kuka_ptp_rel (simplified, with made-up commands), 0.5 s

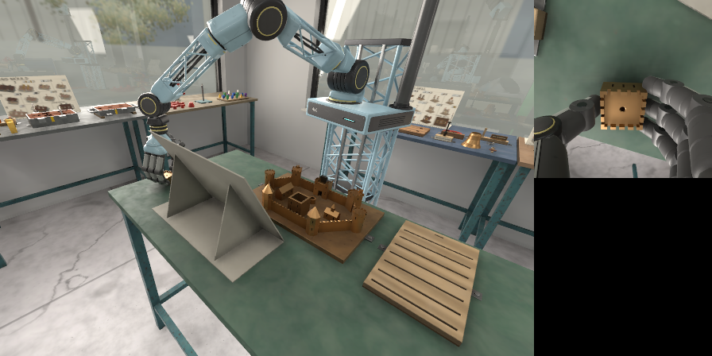R joints -9 64 -33 79 43 49 -74, 844 -137 31, 2 2 -100, 80 60 3, 46, tips 0 -36 176, 30 32 178, 0 33 178, -30 32 178. Torso joints 608. Base. Camera 948 794 483, -46 -75 -47, -86 51 3

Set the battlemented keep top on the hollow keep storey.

PTP_REL {A1 -1.33, A2 -4.34, A3 -1.47, A4 1.74, A5 -1.97, A6 2.56, A7 1.09}
GRIP(31.1)
SET_middle({middle_x 0.0, middle_y -0.9, middle_z -1.1})
